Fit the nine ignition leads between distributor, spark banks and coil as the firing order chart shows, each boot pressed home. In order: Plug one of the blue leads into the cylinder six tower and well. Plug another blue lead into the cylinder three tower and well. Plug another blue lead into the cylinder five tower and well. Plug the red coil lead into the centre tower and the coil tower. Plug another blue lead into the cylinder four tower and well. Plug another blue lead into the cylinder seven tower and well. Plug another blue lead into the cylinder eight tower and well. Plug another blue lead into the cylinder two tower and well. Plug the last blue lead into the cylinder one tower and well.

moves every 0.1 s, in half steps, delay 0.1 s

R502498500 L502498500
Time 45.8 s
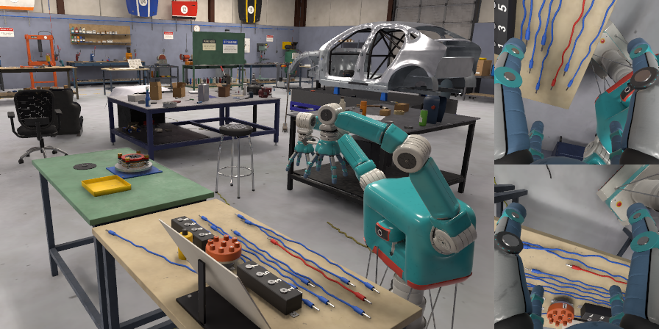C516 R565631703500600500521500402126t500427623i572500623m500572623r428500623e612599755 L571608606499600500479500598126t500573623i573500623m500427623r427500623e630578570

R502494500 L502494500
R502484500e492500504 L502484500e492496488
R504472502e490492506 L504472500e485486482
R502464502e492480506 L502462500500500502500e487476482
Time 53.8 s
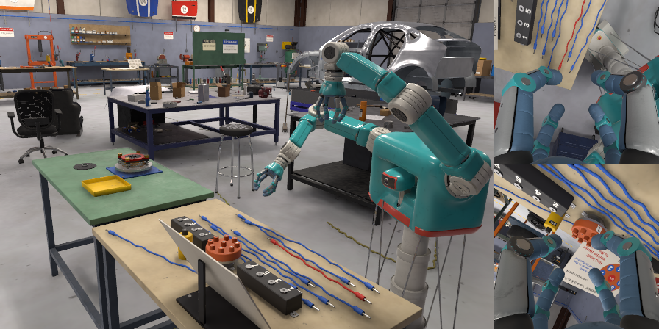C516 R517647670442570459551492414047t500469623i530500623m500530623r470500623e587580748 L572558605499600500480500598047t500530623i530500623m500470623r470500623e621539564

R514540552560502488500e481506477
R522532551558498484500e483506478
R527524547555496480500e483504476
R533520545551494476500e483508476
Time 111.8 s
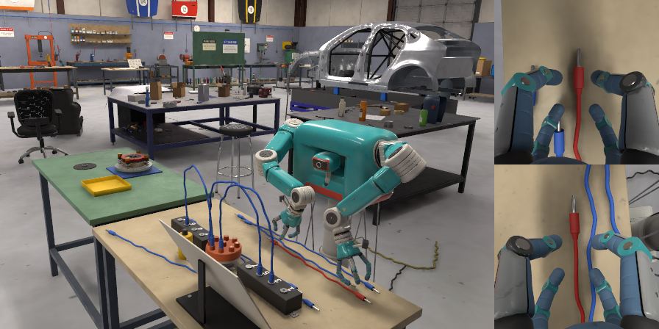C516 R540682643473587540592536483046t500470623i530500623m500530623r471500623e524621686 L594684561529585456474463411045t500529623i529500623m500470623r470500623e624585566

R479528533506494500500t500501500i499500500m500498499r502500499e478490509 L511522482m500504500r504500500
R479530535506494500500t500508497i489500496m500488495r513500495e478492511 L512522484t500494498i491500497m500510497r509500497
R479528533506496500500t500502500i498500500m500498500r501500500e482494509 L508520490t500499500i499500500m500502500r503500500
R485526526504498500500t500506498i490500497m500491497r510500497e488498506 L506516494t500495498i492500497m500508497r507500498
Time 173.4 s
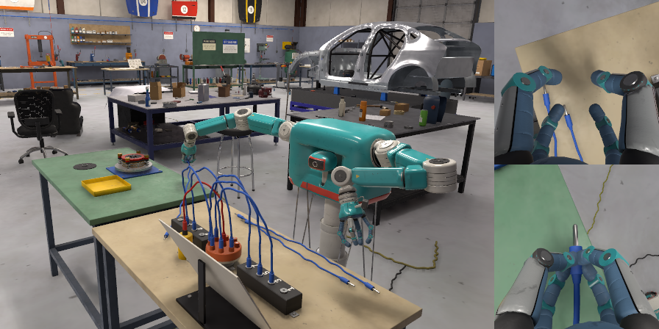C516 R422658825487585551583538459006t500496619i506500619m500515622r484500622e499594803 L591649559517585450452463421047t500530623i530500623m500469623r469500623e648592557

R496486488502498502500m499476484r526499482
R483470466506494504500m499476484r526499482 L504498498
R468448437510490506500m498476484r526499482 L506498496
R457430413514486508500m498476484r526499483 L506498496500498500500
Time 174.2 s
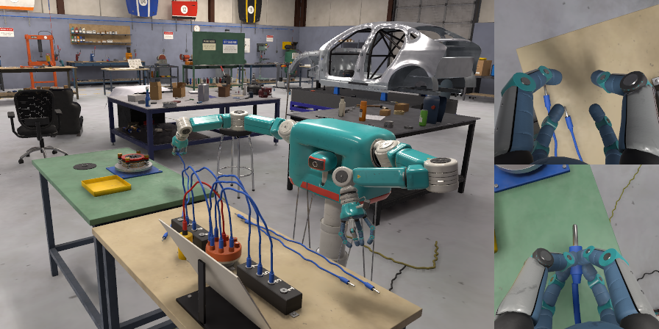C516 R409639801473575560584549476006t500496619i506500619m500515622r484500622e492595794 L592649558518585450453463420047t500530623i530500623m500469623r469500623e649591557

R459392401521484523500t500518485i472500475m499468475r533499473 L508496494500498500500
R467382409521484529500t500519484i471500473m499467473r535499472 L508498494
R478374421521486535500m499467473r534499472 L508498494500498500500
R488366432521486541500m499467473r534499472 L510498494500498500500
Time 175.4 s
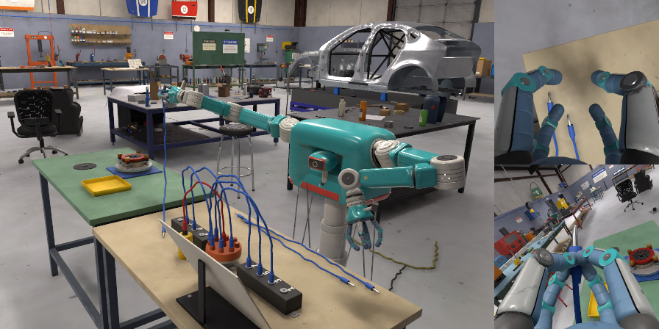C516 R403550761422484561502596528005t500496619i505500619m500515621r484500621e487581784 L597649553521585451457463418047t500530623i530500623m500469623r469500623e656589559

R558380442518466549500m498467474r534499472 L512498490500496500500
R574402428517458541500m498467474r534499472 L512496490
R585430415517450530500m498467474r534499472e531474535 L514496488500496500500
R593456405519444517500m498467474r534499473 L516498488498496500500
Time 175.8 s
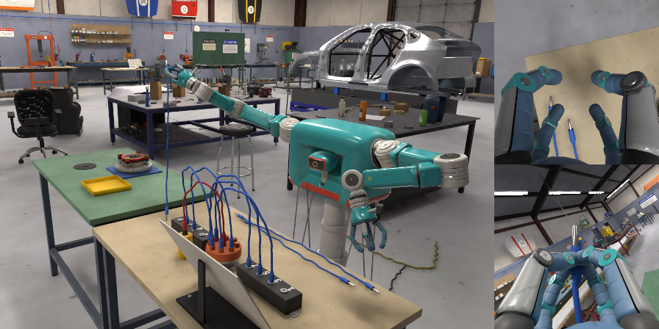C516 R416526747420451535462586533005t500496619i505500619m500515621r484500621e491577789 L600649550522585452460463416047t500530623i530500623m500469623r469500623e658588560

R599478399520440505500m498467474r534499472 L516498488498496500500
R599496395520438497500m498467474r534499472 L514498490500496500500
R597504393518440495500m498467474r534499472 L512498490500496500500
R599506389516442496500m498467474r534499472 L512498490500496500500
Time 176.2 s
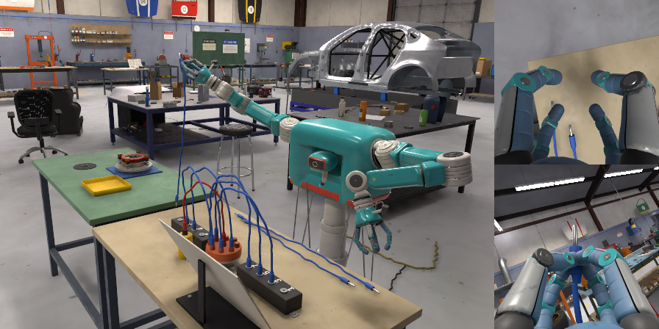C516 R437522724416446491446581523005t500496619i505500619m500515621r484500621e498573796 L603649547523585452462462415047t500530623i530500623m500469623r469500623e660587561

R599504387514444496500m498467474r534499472 L512498488
R597502385512446496500m498467474r534499472 L512498488500496500500
R595498385508450498500m498467474r534499472e463500451 L512498490
R593498383504454498500m498467474r534499472 L512498492500498500500
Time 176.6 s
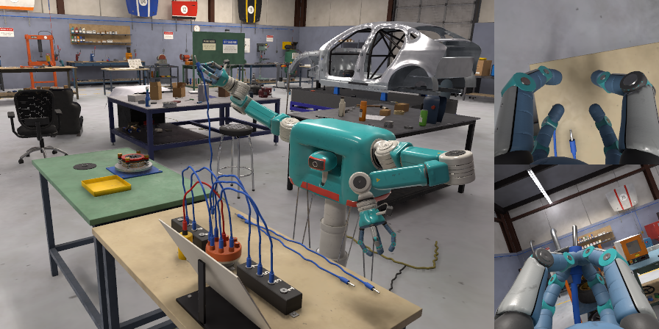C516 R455523701424451457442581510005t500496619i505500619m500515621r484500621e495573793 L605649545524585453464462415047t500530623i530500623m500469623r469500623e662586561

R593496383500456498500m498467474r534499473 L510498492500498500500
R590494381496458496500m498467474r534498472 L510498492500496500500
R588494381494460496500t500514490i478500482m498474482r528498481 L510498492
R588492379494462498500t500512492i480500485m498476485r526498483 L510498492500498500500
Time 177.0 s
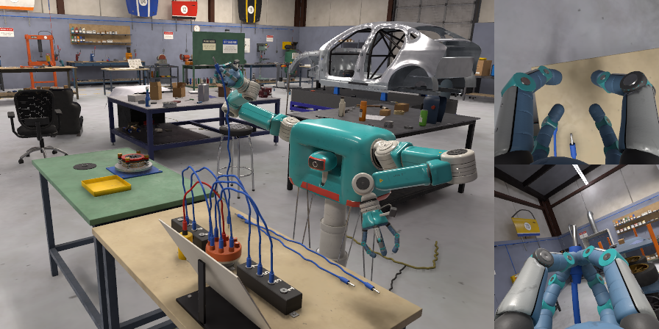C516 R477523672443452433444582488005t500496619i505500619m500515621r484500621e482574767 L607649543526585453466462414047t500530623i530500623m500469623r469500623e664585562

R590490381492464498500t500513490i478500483m498475483r527498481 L510496492500498500500
R590492381492464498500t500516488i475500479m498471479r530498478 L510496494500496502500
R588492379492464498500t500518485i473500475m498468475r533498474 L508498494
R588492379492464498500t500519484i471500473m498467473r534498472 L508498494500498500500
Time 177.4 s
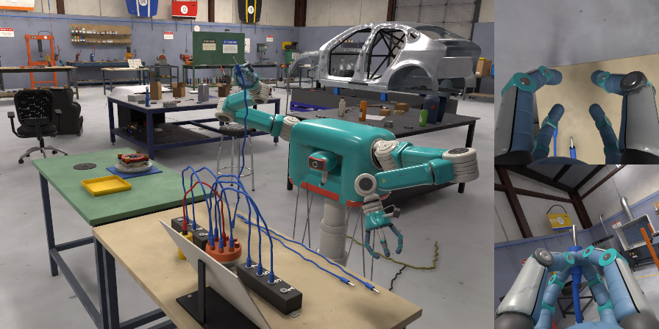C516 R497522645462449423451582470006t500496619i505500619m500515622r484500621e478575737 L609649541526585454468462413047t500530623i530500623m500469623r469500623e666584563

R590492379492464496500m498467473r534498472 L508498494
R590492381492464496500m498467473r534498472 L506498496500498500500
R590492381492464498500m498467474r534498473 L506496496
R588490379492462498500m498467474r534498473 L506496496
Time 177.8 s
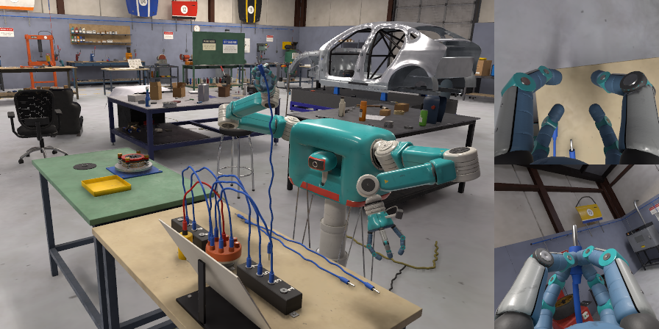C516 R514521621479445419462581455005t500496619i505500619m500515621r484500621e483578717 L610649540527585454469462413047t500530623i530500623m500469623r469500623e666584563

R586492381492464496500m498467474r534498473 L506496496500498500500
R583490387492466496500m498467474r534498473 L506498498
R571492406492472498500m498467474r534498472 L506498498
R552494432494478500500m498467474r534498472
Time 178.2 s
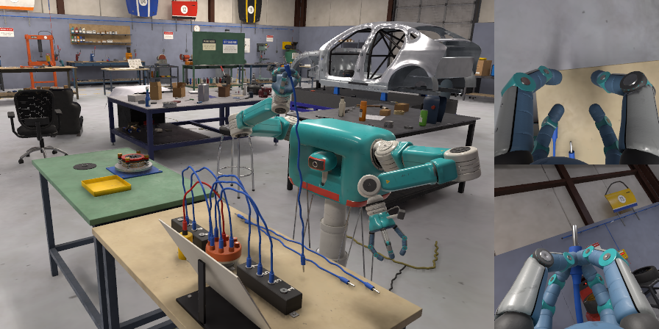C516 R533519595500441419478578442005t500496619i505500619m500515621r484500621e498583692 L611649539527585455470463412047t500530623i530500623m500469623r469500623e667584563

R529496463498488500500m498467474r534498473 L502496500
R510496488m498467474r534498473
Rm498467474r534498473
Rm498467474r534498473
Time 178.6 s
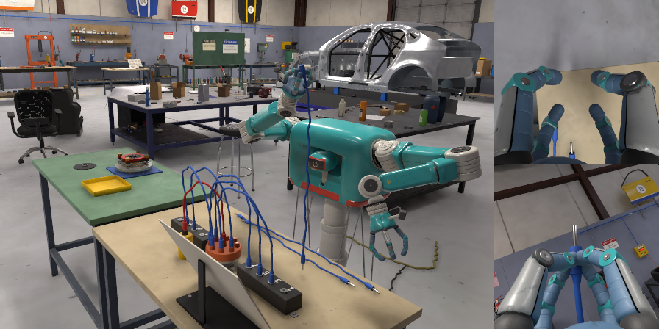C516 R541519585508439421484577439005t500496619i505500619m500515621r484500621e507585684 L611649539527585455470463412047t500530623i530500623m500469623r469500623e667584564

Rm498467474r534498473
Rm498467474r534498473
Rm498467474r534498473
R502496504m498467474r534498473
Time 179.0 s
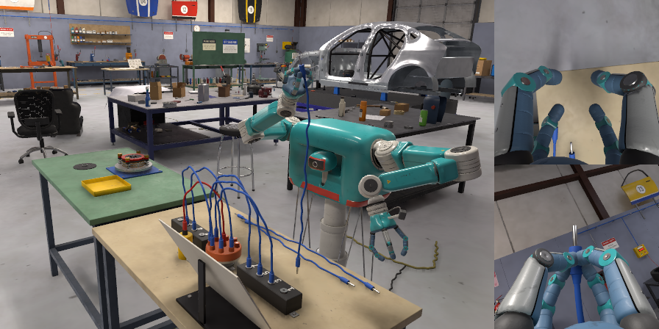C516 R541519585508439421484577439005t500496619i505500619m500515621r484500621e507585684 L611649539527585455470463412047t500530623i530500623m500469623r469500623e667584564

Rm498467474r534498473
Rm498467474r534498473
Rm498467474r534498473
Rm498467474r534498472
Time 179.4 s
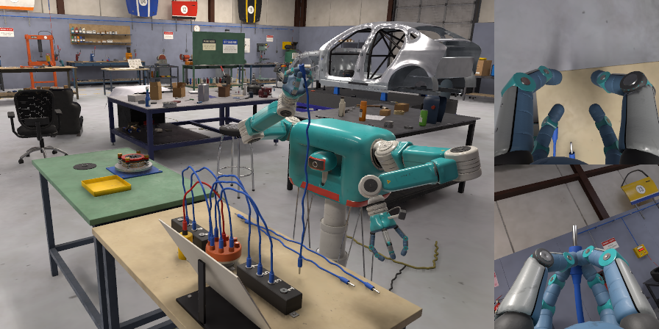C516 R541519585508439421484577439005t500496619i505500619m500515621r484500621e506585684 L611649539527585455470463412047t500530623i530500623m500469623r469500623e667584564

Rm498467474r534498472
Rm498467474r534498473
Rm498467474r534498473
Rm498467474r534498473
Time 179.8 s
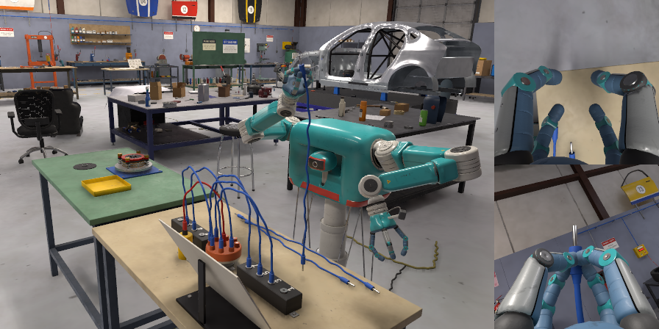C516 R541519586508439421484577439005t500496619i505500619m500515621r484500621e506585684 L611649539527585455470463412047t500530623i530500623m500469623r469500623e667584564

Rm498467474r534498473
Rm498467474r534498473
Rm498467474r534498473
Rm498467474r534498473
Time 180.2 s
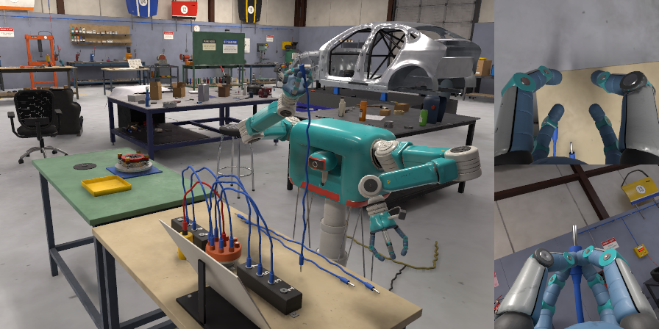C516 R541519586508439421484577439005t500496619i505500619m500515621r484500621e506585684 L611649539527585455470463412047t500530623i530500623m500469623r469500623e667584564

Rm498467474r534498473
Rm498467474r534498473
Rm498467474r534498473
Rm498467474r534498473
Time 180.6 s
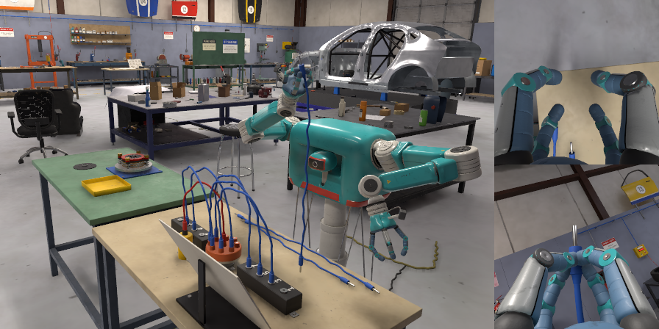C516 R541519585508439421484577439005t500496619i505500619m500515621r484500621e506585684 L611649539527585455470463412047t500530623i530500623m500469623r469500623e667584564

R500498506m498467474r534498473 L500498502
R491502520506506500500m498467474r534498473 L496500508502500506500
R477506541514514502500m498467474r534498473 L490504514504502512500
R462510565524522503500m498467474r534498473 L485508520507504518500
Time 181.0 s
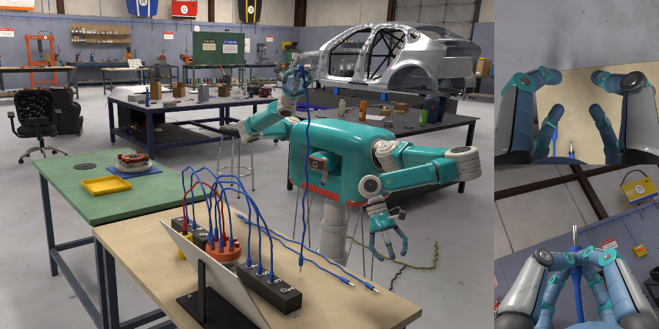C516 R540520587507440420483578440005t500496619i505500619m500515621r484500621e504584686 L611650539526586455471463412047t500530623i530500623m500469623r469500623e667583564

R450518582530530503500m498467474r534498473 L481512525509506522500
R441526594534536503500m498467474r534498472e445430606 L477514531511508528500
R439534598536538501500m498467474r534498472 L473516533513508532500
R437546596534538499500i472500474m497467474r534498472 L471518537515508534500
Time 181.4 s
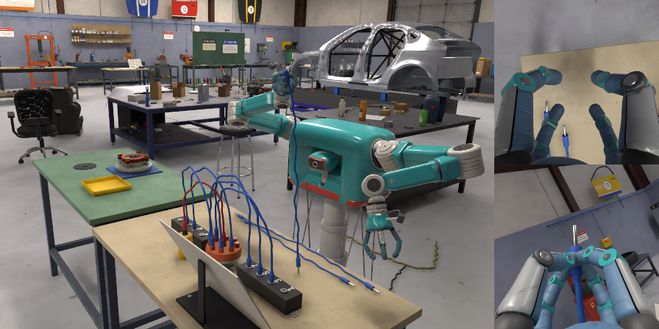C516 R527525606487460409469589466005t500496619i505500619m500515621r484500621e490567710 L605653545507592461473464411047t500530623i530500623m500469623r469500623e672581566

R437556592530536495500m497467474r534498472 L469520537515508534500
R439566584526536491500m497467474r534498472 L467520537515508534500
R440574578522536487500m497467474r534498472 L463518537517510534500
R442578574518534487500m497467474r534498472 L455516535519508531500
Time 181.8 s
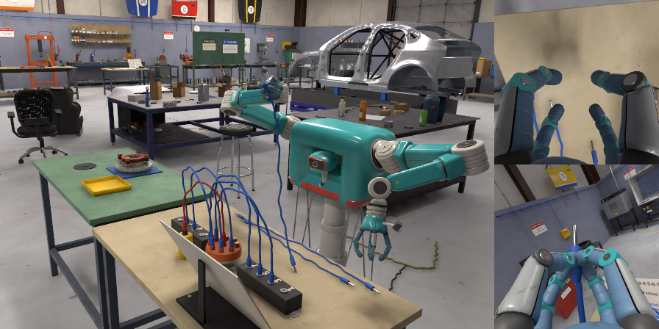C516 R514537623464479409467594491005t500496619i505500619m500515621r484500621e486563724 L599657552485594470476467409047t500530623i530500623m500469623r469500623e675580568

R442580574516534486500m497467474r534498472 L445512534523508529500
R440582572516534486500m497467474r534498472 L429504530527506523500
R442582572516534486500m497467474r534498472 L419496524528506515500
R442582572514534486500m497467474r534498472 L413488519530504505500
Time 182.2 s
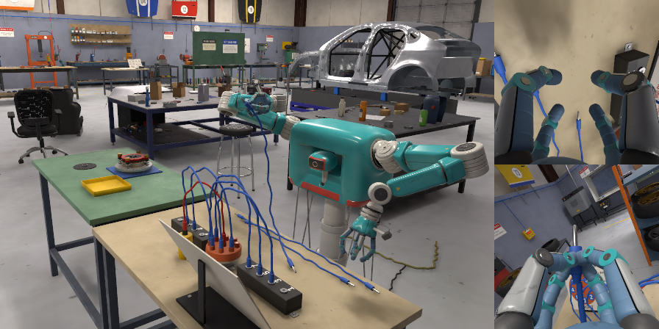C516 R499557642438496421478597512005t500496619i505500619m500515621r484500621e481567736 L584660560463592490477480405047t500530623i530500623m500469623r469500623e670585564

R442582572514534486500m497467474r534498472 L412480513530504499500
R442582572516534486500m497467474r534498472 L410476509528502493500e411536469
R442582572516534486500m497467474r534498472 L412474511526502489500e403528475
R442582572516534488500m497467474r534498472 L415472519522502483500
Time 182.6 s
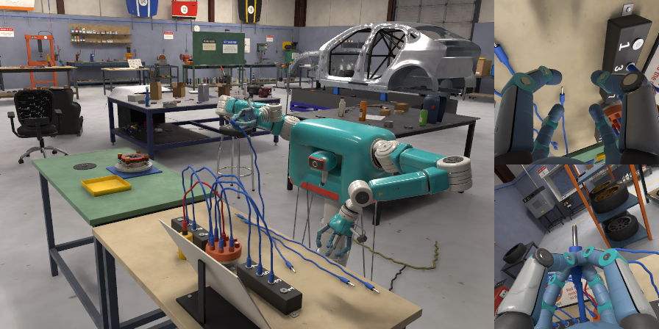C516 R486576658421511439493596526005t500496619i505500619m500515621r484500621e479572744 L564656563465593511474502403047t500530623i530500623m500469623r469500623e652593558

R442582572516534486500t500516487i474500478m497470478r531497476 L419472528513500480500
R442578572514534486500t500513491i478500483m497475483r527497482 L429470540497498476500
R442582572516534488500t500512492i480500485m497476485r526497483 L446476552485498472500
R438582572514532488500m497476485r526497483 L466482553477498475500
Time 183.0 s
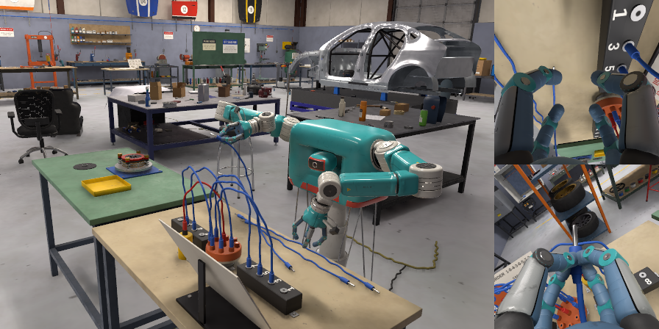C516 R473595674411525463510593536006t500496619i505500619m500515622r484500622e477580753 L548651571481597516476511404047t500530623i530500623m500469623r469500623e629594557

R434580568512530488500m497476484r526497483 L484486553473498477500
R430578564510526488500m497476484r526497483 L494488552469498477500
R424576558506520490500m497476484r526497483 L496490550469498477500
R414576553502514494500m497476484r526497483 L496490550469498477500e423474528
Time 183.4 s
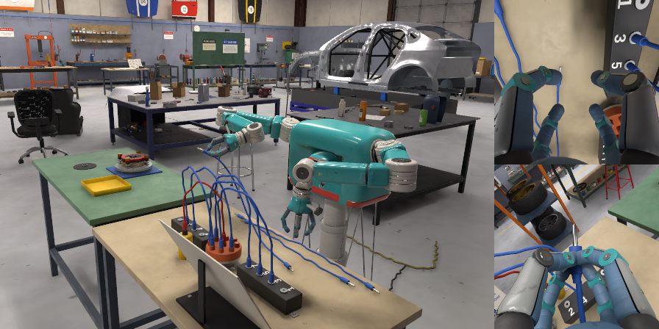C516 R460611687408534482525588540006t500496620i505500619m500515622r484500622e478585761 L545649580496600499478498403047t500530623i530500623m500469623r469500623e617592559

R407572545500510496500t500514490i478500483m497474482r527497481 L494490550469498477500
R403568539496506496500m497474482r527497481 L494492552469498479500
R399566533494502498500t500516487i475500479m497471478r530497477 L492500556471498479500
R395562529492496500500t500518485i473500475m497468475r533497474 L488508558473500479500e412482561
